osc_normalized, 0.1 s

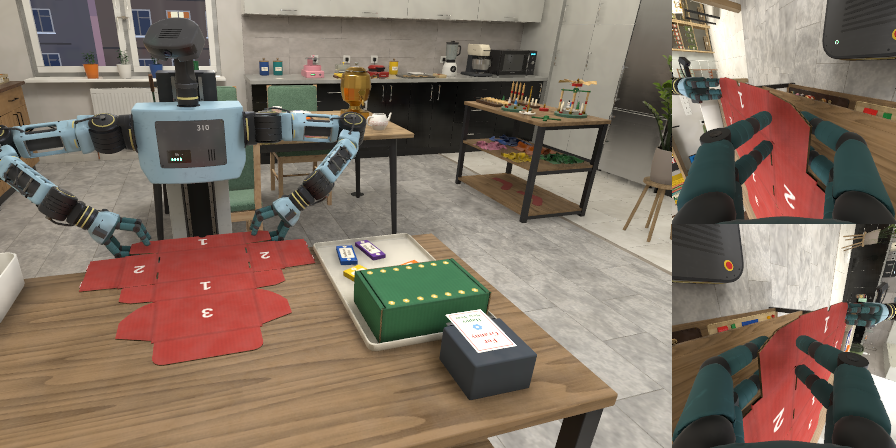R 329 -155 820, 0 79 -61, 0 61 79, 25, tips 18 -21 131, 19 20 131, -19 20 131, -19 -21 131. L 331 164 820, 0 -79 -62, -1 62 -79, 25, tips 19 20 131, 19 -20 131, -19 -20 131, -19 21 131. Base. Camera 1531 31 1371, -88 27 -40, 28 96 2

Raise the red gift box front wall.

[0.000, 0.001, 0.008, 0.007, 0.001, 0.000, 0.71, 0.000, 0.000, 0.000, 0.000, 0.000, 0.000, 0.000, 0.000, 0.000, 0.000, 0.000, 0.000, 0.003, -0.001, 0.008, -0.007, 0.002, 0.000, 0.76, 0.000, 0.000, 0.000, 0.000, 0.000, 0.000, 0.000, 0.000, 0.000, 0.000, 0.000, 0.000, 0.000, 0.000, 0.000]
